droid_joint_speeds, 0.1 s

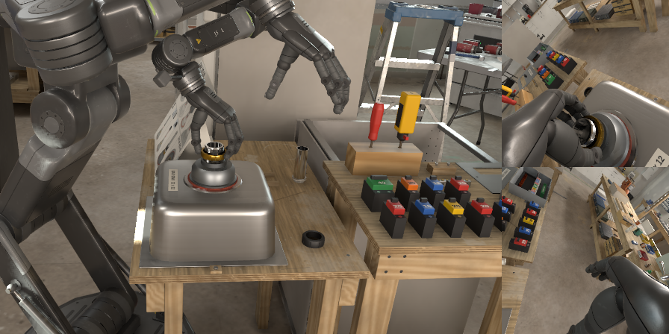R joints 83 44 -68 104 -122 88 -125, 529 -187 391, 0 0 -100, 100 0 0, 96, tips 15 -12 123, 21 106 124, 4 106 125, -13 107 122, -28 104 102. L joints 86 5 -112 122 44 -96 127, 317 -35 199, 0 0 -100, -100 -8 0, 50, tips 16 -13 124, 21 -78 125, 4 -79 125, -12 -72 121, -27 -74 109. Torso joints 374. Base. Camera 675 -995 623, -25 88 -41, 95 30 7

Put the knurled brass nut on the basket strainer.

[-0.02, 0.00, -0.01, 0.00, -0.01, -0.02, 0.00, 0.00, 0.000, 0.000, 0.000, 0.000, 0.000, 0.000, 0.000, 0.000, 0.000, 0.000, 0.000, 0.000, 0.000, 0.000, 0.000, 0.16, 0.69, -0.22, 0.24, -0.62, 1.56, -1.80, 0.63, 0.000, 0.000, 0.000, 0.000, 0.000, 0.000, 0.000, 0.000, 0.000, 0.000, 0.000, 0.000, 0.000, 0.000, 0.000, 0.008, 0.000, 0.000, 0.00]
